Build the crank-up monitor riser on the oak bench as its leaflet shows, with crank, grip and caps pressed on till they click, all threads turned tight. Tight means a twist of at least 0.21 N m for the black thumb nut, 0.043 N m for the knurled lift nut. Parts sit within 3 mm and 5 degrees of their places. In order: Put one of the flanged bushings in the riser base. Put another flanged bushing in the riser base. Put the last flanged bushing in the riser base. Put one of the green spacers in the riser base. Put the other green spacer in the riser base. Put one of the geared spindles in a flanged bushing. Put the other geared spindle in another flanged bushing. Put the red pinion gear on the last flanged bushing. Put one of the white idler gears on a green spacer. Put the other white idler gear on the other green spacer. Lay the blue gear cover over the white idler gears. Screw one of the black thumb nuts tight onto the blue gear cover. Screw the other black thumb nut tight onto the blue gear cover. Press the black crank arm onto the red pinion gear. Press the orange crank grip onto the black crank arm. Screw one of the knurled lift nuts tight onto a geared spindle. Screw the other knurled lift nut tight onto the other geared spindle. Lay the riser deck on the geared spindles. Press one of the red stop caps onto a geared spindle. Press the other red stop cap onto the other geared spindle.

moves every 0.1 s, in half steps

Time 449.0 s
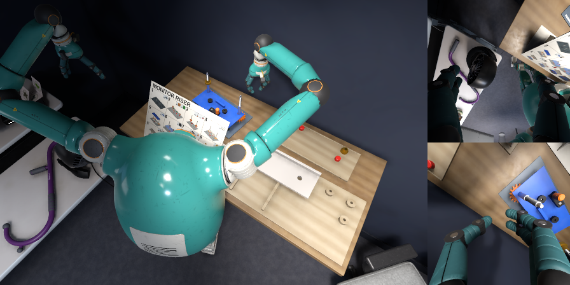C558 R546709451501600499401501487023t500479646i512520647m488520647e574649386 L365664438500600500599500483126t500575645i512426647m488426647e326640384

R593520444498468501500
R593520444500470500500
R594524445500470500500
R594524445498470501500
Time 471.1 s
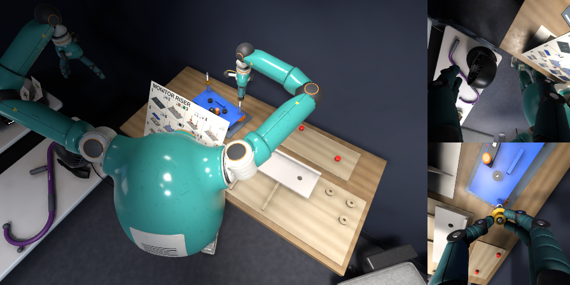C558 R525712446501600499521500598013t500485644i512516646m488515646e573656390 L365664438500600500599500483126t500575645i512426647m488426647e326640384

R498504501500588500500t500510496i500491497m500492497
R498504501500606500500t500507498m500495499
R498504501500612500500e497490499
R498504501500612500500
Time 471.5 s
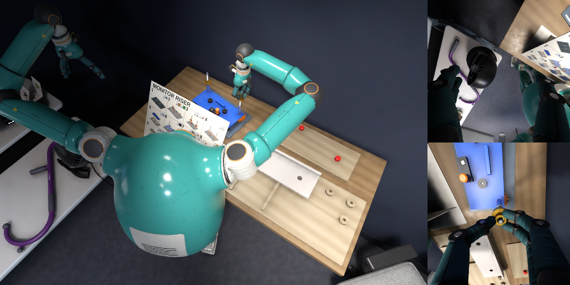C558 R524713447501600500580499560009t500487644i512514645m488512645e573655390 L365664438500600500599500483126t500575645i512426647m488426647e326640384

R501504502500610500500t500506498i500495499m500497499
R501504502500612500500t500504498i500496499m500499499
R501504502499612498500t500502499i500498500m500501500e496492502
R501504502499612498500t500501500i500499500
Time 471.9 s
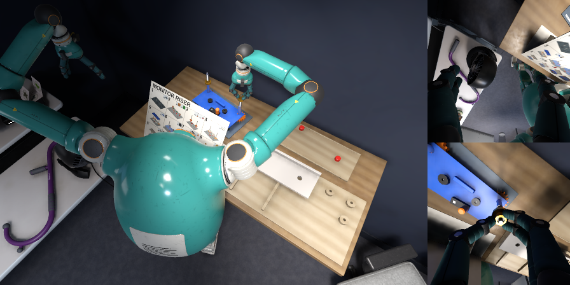C558 R524713447501600500598499481010t500487644i512514646m488513645e573654390 L365664438500600500599500483126t500575645i512426647m488426647e326640384

R501504502500610500500t500501500
R501504502500610500500e497488499
R503504501500612500500
R503504501500612500500
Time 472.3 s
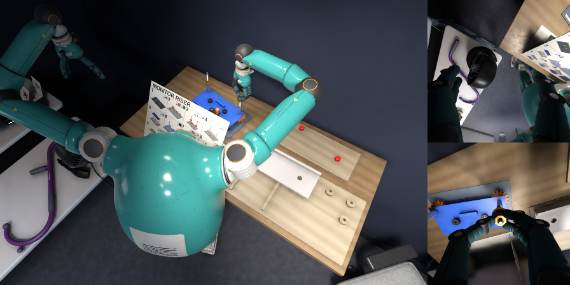C558 R524713447502600500553499415011t500486645i512514646m488514645e572652390 L365664438500600500599500483126t500575645i512426647m488426647e326640384

R503504501500612500500
R503504501500612500500
R502504499500612500500t500501499m500501500e498488496
R502504499500612500500
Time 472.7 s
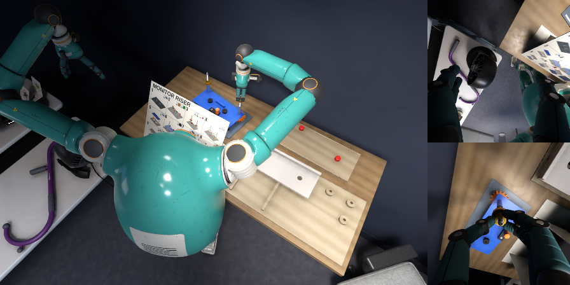C558 R525714447502600500474500404011t500486645i512514646m488514645e572650390 L365664438500600500599500483126t500575645i512426647m488426647e326640384

R502504499500612500500i500501500
R502504499500612500500t500503499i500499500m500498500
R502504499500612500500t500507498i500497499m500496499e498488496
R501504497500612500500t500509497i500495499m500494499
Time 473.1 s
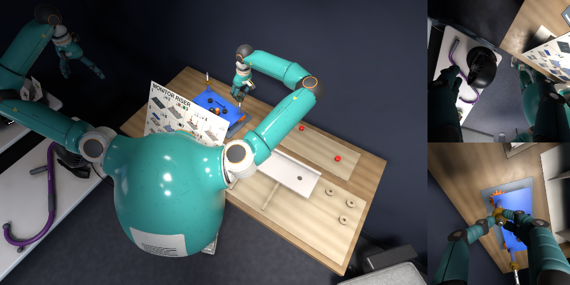C558 R525714447501600500411501454011t500486644i512514645m488514645e571648389 L365664438500600500599500483126t500575645i512426647m488426647e326640384

R501504497500612500500t500508497
R501504497500612500500t500506498
R500504500498604501500t500505498i500497499m500497499e497488497
R500504500498564501500t500503499i500498500m500498500
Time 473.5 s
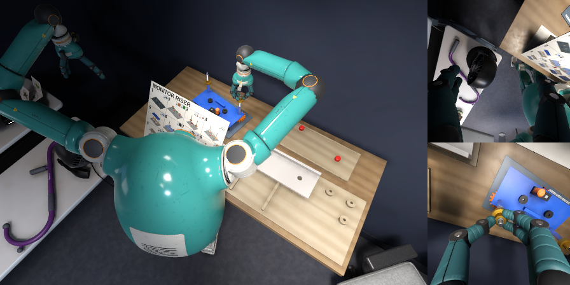C558 R525714447501600500406501533010t500487645i512513646m488513646e571646389 L365664438500600500599500483126t500575645i512426647m488426647e326640384

R500504500500524500500t500502499i500499500m500499500
Rt500501500i500501500m500499500
Rt500501500m500501500
R500502500t500501500
R500500500t500500499i500500501m500500501
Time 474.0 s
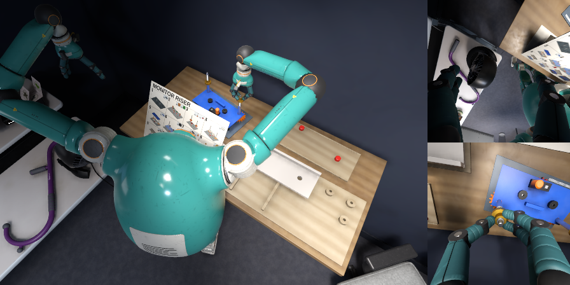C558 R525714447501600500410501543011t500486645i512514645m488514645e571645388 L365664438500600500599500483126t500575645i512426647m488426647e326640384

R500496500500490500500i500500501m500501500
R501494502500450500500t500498500i500502500m500502500
R501494502500410500500t500497500i500503500m500503500
R499498503500392500500t500496500i500503499m500503500
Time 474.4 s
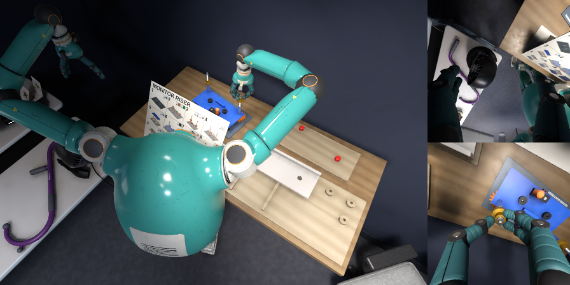C558 R525713447501600500401501510015t500484645i512516646m488516646e571646389 L365664438500600500599500483126t500575645i512426647m488426647e326640384

R499500503500388500500e501506502
R499500503500388500500t500498500m500502500
R500500500502388499500t500498501i500502501
R500502500500388500500m500502501
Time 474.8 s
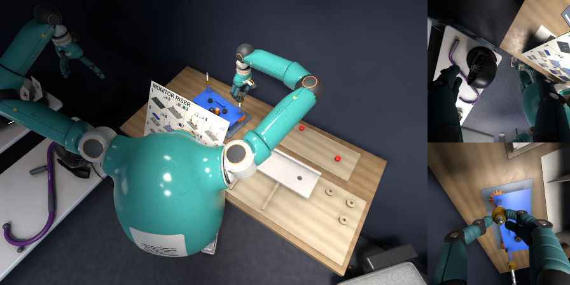C558 R525714447501600499425501434020t500481645i512518646m488518646e571649389 L365664438500600500599500483126t500575645i512426647m488426647e326640384

R499500503500388500500t500498501i500502501
R498500501500388500500e501506502
R497500499500390500500
R497500499501388502500
